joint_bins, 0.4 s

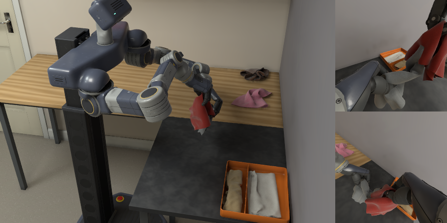R joints 20 109 -79 109 73 -78 84, 424 51 317, 1 16 -99, 97 25 5, 0, tips 27 49 122, 16 57 127, 5 41 122, -12 47 122, -28 49 110. L joints 80 66 -95 110 94 -45 19, 437 147 179, -13 -65 -75, -97 24 -4, 0, tips 20 -45 124, 18 -58 127, 5 -41 122, -12 -47 122, -28 -49 109. Torso joints 571. Base. Camera 689 -1295 1129, -25 81 -54, 96 29 -1

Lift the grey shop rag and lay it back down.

122 127 137 127 127 114 137 0 128 128 128 128 128 128 128 128 128 128 128 128 128 128 128 138 113 122 126 136 133 121 0 128 128 128 128 128 128 128 128 128 128 128 128 128 128 128 129 128 128 128
